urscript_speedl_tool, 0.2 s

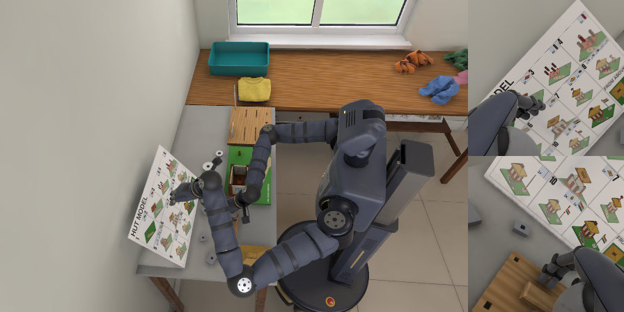R -74 1162 606, 0 100 0, -100 0 6, 37, tips 15 20 124, 24 73 125, 6 73 125, -10 40 66, -22 39 59. L -194 944 571, 0 100 0, 94 0 -33, 96, tips 15 12 123, 21 -106 124, 4 -106 125, -13 -107 122, -28 -104 102. Base. Camera 1187, -3 77 64, 100 4 0

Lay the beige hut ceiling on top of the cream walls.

speedl(in_tool([-0.001, 0.002, 0.017, 0.00, 0.00, 0.00]), a=5) # right
rq_move(157) # right
set_thumb([0.000, 0.000, 0.000]) # right
set_index([0.000, 0.000, 0.000]) # right
set_middle([0.000, 0.000, 0.000]) # right
set_ring([0.000, 0.000, 0.000]) # right
set_little([0.000, 0.000, 0.000]) # right
speedl(in_tool([0.000, 0.000, 0.000, 0.00, 0.00, 0.00]), a=5) # left
rq_move(0) # left
set_thumb([0.000, 0.000, 0.000]) # left
set_index([0.000, 0.000, 0.000]) # left
set_middle([0.000, 0.000, 0.000]) # left
set_ring([0.000, 0.000, 0.000]) # left
set_little([0.000, 0.000, 0.000]) # left
set_base([0.000, 0.000, 0.00])
